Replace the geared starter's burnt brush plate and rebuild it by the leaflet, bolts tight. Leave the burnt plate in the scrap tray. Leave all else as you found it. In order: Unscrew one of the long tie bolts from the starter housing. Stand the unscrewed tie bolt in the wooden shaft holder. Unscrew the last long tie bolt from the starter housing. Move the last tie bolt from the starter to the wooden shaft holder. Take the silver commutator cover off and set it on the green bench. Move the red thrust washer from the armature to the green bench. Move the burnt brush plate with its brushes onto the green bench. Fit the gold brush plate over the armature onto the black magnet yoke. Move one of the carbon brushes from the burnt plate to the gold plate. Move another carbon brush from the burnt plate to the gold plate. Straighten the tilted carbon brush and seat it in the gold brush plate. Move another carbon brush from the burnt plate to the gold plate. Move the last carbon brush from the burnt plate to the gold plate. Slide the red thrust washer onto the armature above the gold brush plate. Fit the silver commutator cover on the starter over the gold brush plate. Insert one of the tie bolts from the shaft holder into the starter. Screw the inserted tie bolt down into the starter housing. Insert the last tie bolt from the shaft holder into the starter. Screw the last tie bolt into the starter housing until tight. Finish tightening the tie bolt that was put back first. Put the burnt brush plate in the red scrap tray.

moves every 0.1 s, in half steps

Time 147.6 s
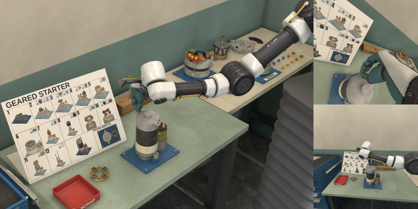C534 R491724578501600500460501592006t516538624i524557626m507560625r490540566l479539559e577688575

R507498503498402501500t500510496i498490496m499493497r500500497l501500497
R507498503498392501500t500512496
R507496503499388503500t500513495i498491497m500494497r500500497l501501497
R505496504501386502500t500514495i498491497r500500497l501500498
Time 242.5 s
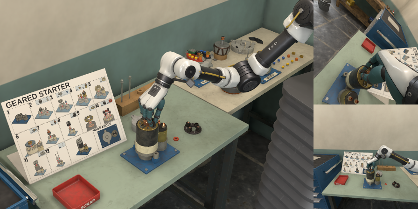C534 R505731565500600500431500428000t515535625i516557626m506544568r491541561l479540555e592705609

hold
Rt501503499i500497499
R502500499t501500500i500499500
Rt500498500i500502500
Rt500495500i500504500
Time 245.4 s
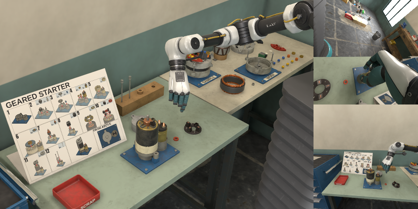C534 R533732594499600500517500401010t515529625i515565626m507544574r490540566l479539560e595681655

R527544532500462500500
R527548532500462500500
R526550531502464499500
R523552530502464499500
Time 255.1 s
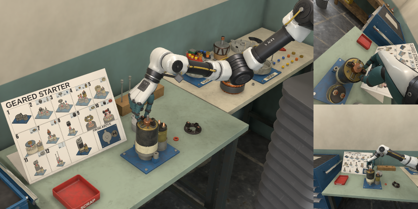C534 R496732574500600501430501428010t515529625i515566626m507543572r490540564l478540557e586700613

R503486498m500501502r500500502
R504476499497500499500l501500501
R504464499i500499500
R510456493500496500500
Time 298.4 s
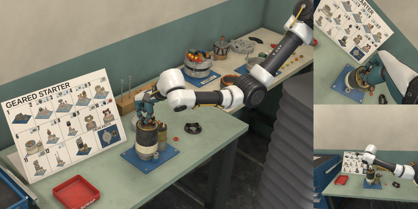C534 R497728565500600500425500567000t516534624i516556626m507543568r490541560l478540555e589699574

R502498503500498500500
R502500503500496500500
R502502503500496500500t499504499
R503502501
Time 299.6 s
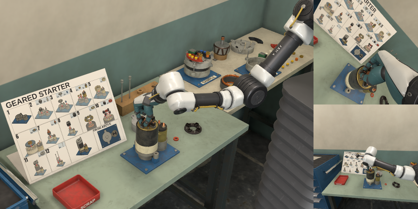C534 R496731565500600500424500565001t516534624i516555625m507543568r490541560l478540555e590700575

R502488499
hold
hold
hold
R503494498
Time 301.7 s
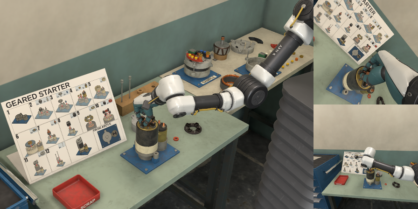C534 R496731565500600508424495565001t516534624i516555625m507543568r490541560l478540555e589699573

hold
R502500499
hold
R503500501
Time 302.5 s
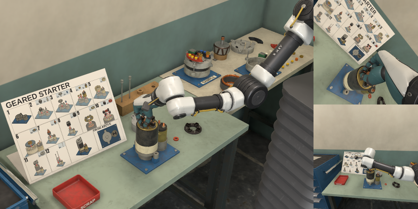C534 R496732565500600508424495565000t516534624i517556625m507543568r490541560l478540555e589699573

Rt500499500i499499500
Rt500497500i499502500
Rt500495499i499504499
Rt500496500
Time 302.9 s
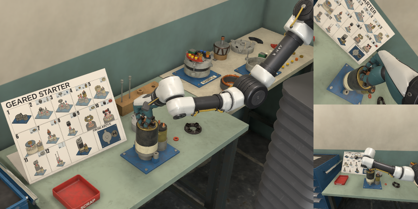C534 R496732565500600508424495565004t516531624i516557625m507543568r490541560l478540555e589699573

Rt500498500i499506500m500500501r500500501l500500501
Rt500500501m500500502r500500502l500500502
Ri500504500m500499503
R502492499496500501500i500502500m500499503r500500502l500500502
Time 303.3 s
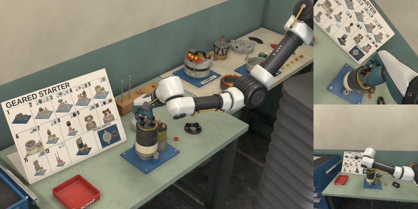C534 R496732565500600508424495565009t516529625i515562625m507543570r490541562l478540556e589699573

R503484501486498500500m499500502r500500502l500500502
R504478502484498501500m499500502
R504478502m500501502r500500502
R503482501l500499501
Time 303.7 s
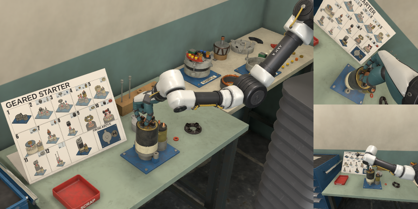C534 R496729565500600500423500564009t516530625i515564625m506543573r490541564l478540558e589700575

Rm500501501r500499501
Rr500499501
Rl501500501
hold
Rt499500500
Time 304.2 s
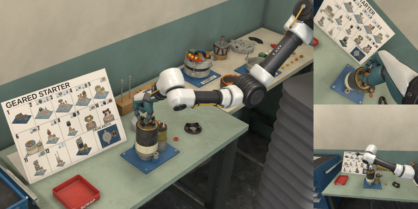C534 R496728565500600500423500564009t516530625i515564625m506544574r490540566l479539560e589700575

Rt499496501i499506502
Rt499483502i499520502
Rt499469501i499533500
Rt500464498i500534497
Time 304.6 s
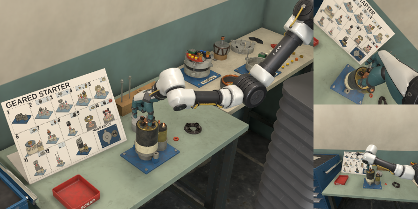C534 R496728565500600500423500564044t514508627i514589627m506544574r490540566l479539560e589700575

Rt501473496i501523496
hold
hold
hold
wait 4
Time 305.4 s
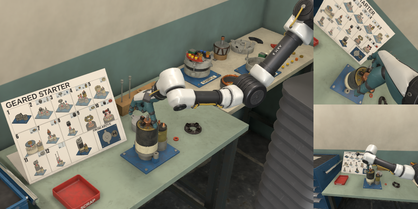C534 R496728565500600500423500564072t515488623i515605624m506544574r490540566l479539560e589700575

R517486510500504500500t500509502i500485502
R530478523500510500500t500512501i500483498
R545474537500516500500t500514501i500485496
R555478545500520500500t500510497i500488485
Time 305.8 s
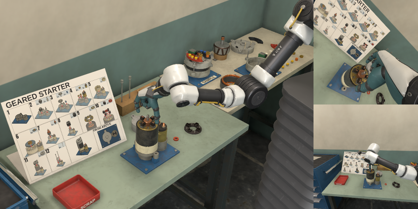C534 R501725569500600500427500569052t515499625i515588623m506544574r490540566l479539560e591702577

R561492546500524500500t500510492i501489485
R562512545502526499500t500513483i501489488
R561536543501528497500i501491495
R558556542501526497500t501511489i500497499
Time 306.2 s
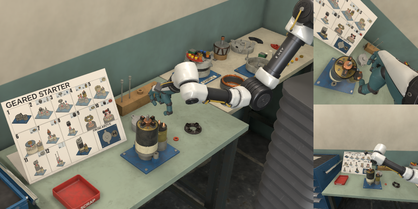C534 R513727579500600500441500580030t516514610i516574608m506544574r490540566l479539560e599708583

R554572543500522500500t500503499i500499500
R549580544500518500500t500501500i500498500m500500498r500500498l500500498
R544584543500514500500t500504499m500499500r499500500l500499500
R540586540500508500500t500501498m500500501r500500501
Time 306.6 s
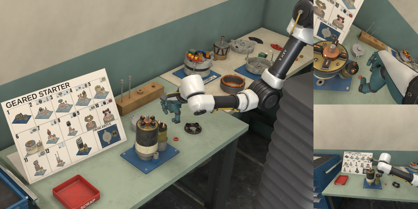C534 R522744588500600500452500588024t516519608i517571607m506544573r490540565l479539559e609714592

R535584537500504500500t501503499i500499500m500500501l500500501
R530578533t500501499i500498499m500500499r500500499l500501499
R523568530500498500500t501503500i500499500m500500499r499500500l500501500
R520560525500496500500t500501500i500498500r500500499
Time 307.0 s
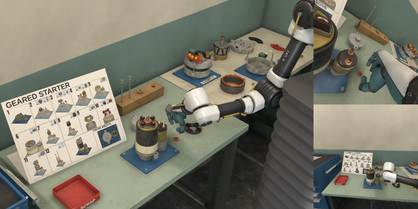C534 R528760595500600499453501588020t516522606i517570607m506543573r490540565l479540559e617716599

R515550519500496500500t501502500i500501501m500500501r500500501
R512542514500494500500t500501500l500499500
R507532507
R504522502
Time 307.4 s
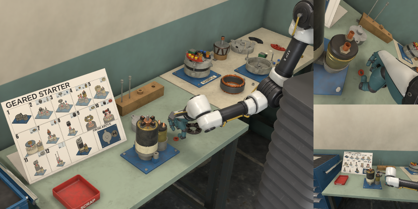C534 R531770598500600499450501587019t517523606i517570608m506543574r490540566l478539559e620717602

R501510497
hold
hold
R502498499
hold
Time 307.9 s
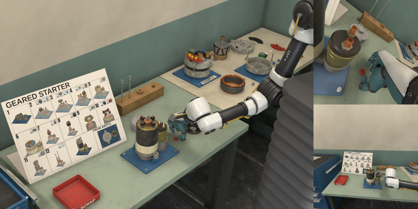C534 R531772598500600499450501587019t517523606i517570608m506543574r490540566l478539559e620717602

R502502499
R503508501503500501500
R503516501
R503518501
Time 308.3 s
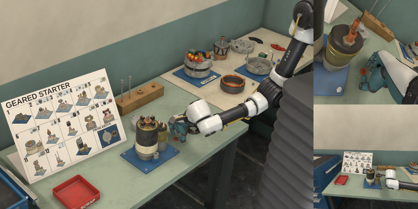C534 R531774599500600501450500587019t517523606i517570608m506543574r490540566l478539559e620717601

R502516499
R502510499
R502506499
hold
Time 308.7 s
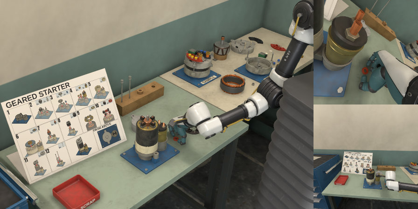C534 R531777599500600501450500587019t517523606i517570608m506543574r490540566l478539559e620717601

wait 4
R501498497
hold
hold
hold
Rt500505500i500495500
hold
Ri501495500
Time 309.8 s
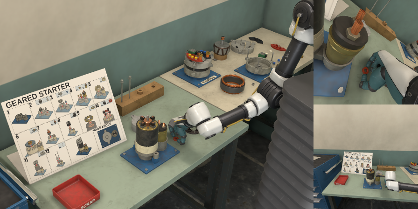C534 R531777599500600501450500587013t517527606i517567608m506543574r490540566l478539559e620717601

Ri501495500
Ri501495500
Rt500497500i500495500
R500498500t500496500i500495500
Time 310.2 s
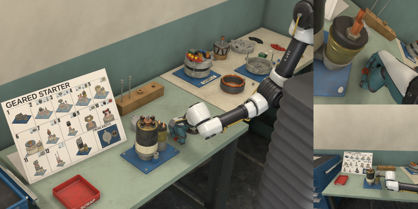C534 R531777599500600501450500587010t517527606i518561608m506543574r490540566l478539559e620717601

Ri500495500
Ri500495500
Ri500495500
Rt500501500i500499500
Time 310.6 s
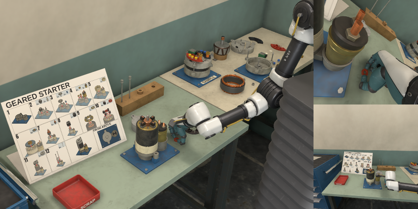C534 R531777599500600501450500587011t517524607i518557608m506543574r490540566l478539559e620717601

Rt500503499i500499499m500500498r500500498l501501499
Rm500500497r500500497l501501498
Rt500503499i500498499m500500497l501500497
Rm500500497r500500497l500500497
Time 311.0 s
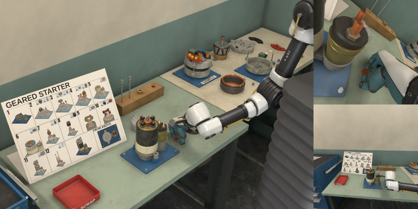C534 R531777599500600501450500587009t517526606i518558608m506543571r490540563l479539557e620717601

Rm500500497
hold
Rr500501499l500501499
hold
R502496499
R502484499
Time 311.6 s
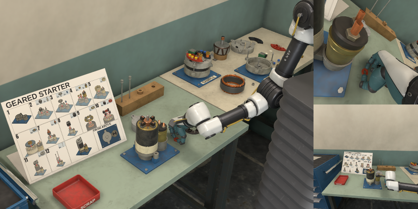C534 R531777599500600500450500587009t517527607i518558608m506543569r490541561l478540555e620717601

R501470497
R495448493
R492432488
R485414481500496500500
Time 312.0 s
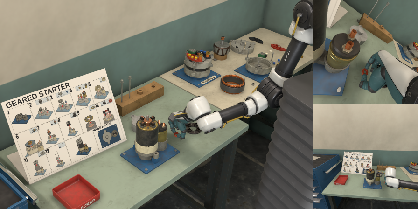C534 R530768598500600500450500587009t517527607i518558609m506543569r490541561l478540555e619717601

R480404478500490500500
R473394475500482500500
R471396476500474500500
R470400477500468500500
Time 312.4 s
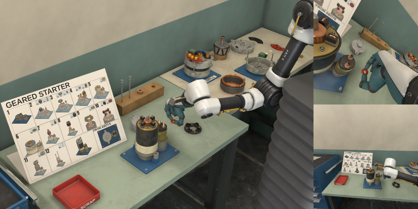C534 R525748593500600500440500580009t517527607i518558609m506543569r490541561l478540555e614716600

R472410478500464500500
R474422479500462500500
R475434481500462500500
R473442482501462502500
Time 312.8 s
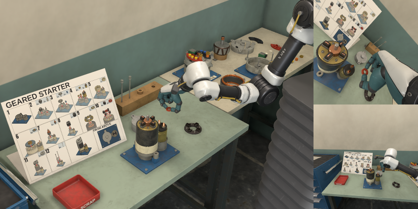C534 R519732589500600500422500562009t517527607i518558609m506543569r490541561l478540555e608714600

R475450481501462502500
R476456480500462500500i501496498m500500499r500501499
R475462478500462500500
R474468477500462500500
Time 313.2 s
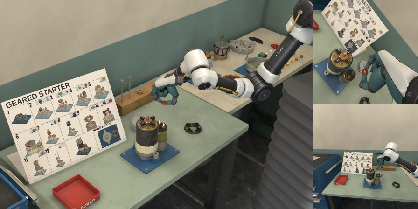C534 R514724585500600501408500539009t517527607i518558609m506543568r490541561l478540555e603712602

R472472473500462500500
R470480467500462500500
R468486461498462501500
R468496457498464501500
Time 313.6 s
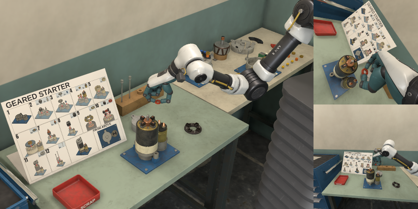C534 R507720579500600501401500513009t517527607i519558609m506543568r490542560l478540555e597709601

R465504453500468500500
R471514457500476500500
R479520466500484500500
R492522481
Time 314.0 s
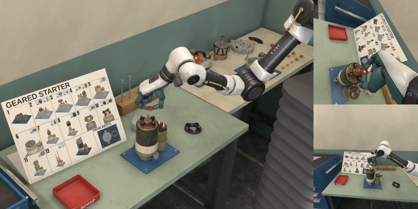C534 R501723571501600501400501495009t517527607i519558609m506543568r490542560l478540555e594707596

R500520493
hold
R503502501
R502496499
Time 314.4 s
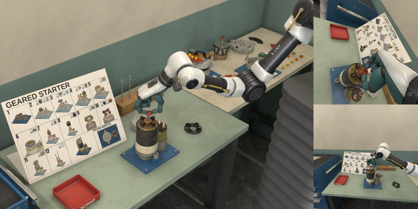C534 R500726570500600501400500494009t517527607i519558609m506543568r490542560l478540555e595707596

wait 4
R504496499
hold
hold
hold
R502496499498498501500
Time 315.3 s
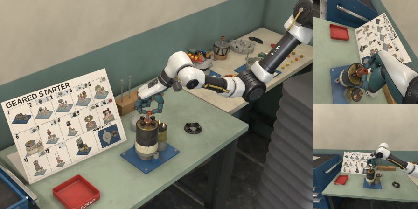C534 R500726570500600501400500494009t517527607i519558609m506543568r490542560l478540555e595707596

R501496497
R501498497
R501498497
R501500497
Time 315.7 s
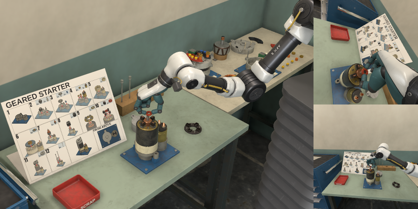C534 R500726570500600500400500493009t517527607i519558609m506543568r490542560l478540555e595707596

R502500499
R502502499
R503502501
R503504498
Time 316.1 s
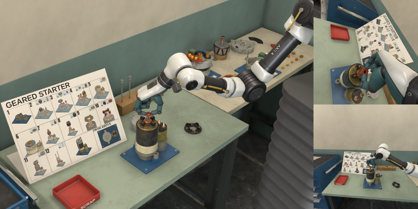C534 R500727569500600500400500493009t517527607i519558609m506543568r490542560l478540555e595707596

R503506498
R503508498
R503510501
R503512501
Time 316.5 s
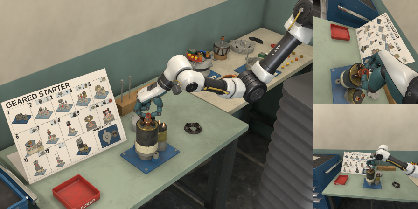C534 R500729569500600500400500493008t517527606i519557607m506543568r490542560l478540555e595708596

R504512499
R504494499
hold
R502494499
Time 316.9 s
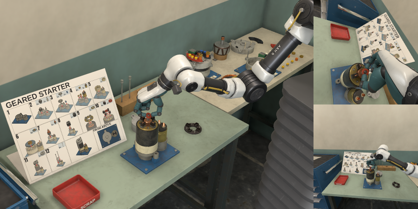C534 R500729569500600500400500493008t517527607i519557608m506543568r490542560l478540555e595708596

hold
hold
hold
R504490499
